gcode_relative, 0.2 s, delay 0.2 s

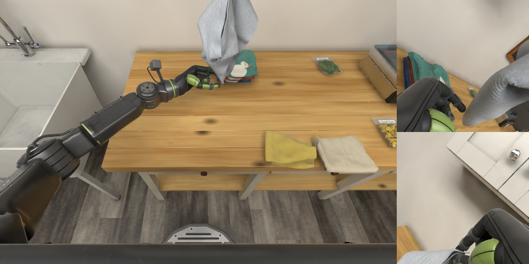R 565 -68 1294, 45 22 -87, 74 46 50, 0, tips 15 38 125, 16 53 126, 6 45 63, -10 43 56, -22 42 51. L 580 -61 1017, -16 -98 -8, -99 16 1, 21, tips 15 -22 124, 15 -72 125, 7 -43 74, -10 -40 66, -22 -39 60. Base. Head 0 56. Camera 107 0 1426, 55 0 -83, 0 -100 0

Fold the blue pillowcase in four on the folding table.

T1 G91 G1 X0.0 Y0.0 Z0.0 A0.0 B0.0 C0.0 S0.1
T2 G91 G1 X-0.6 Y-4.6 Z0.1 A0.0 B0.0 C0.0 S10.0
T2 M100 (thumb) 0.1 -3.2 0.0
T2 M100 (index) 0.1 3.2 0.1
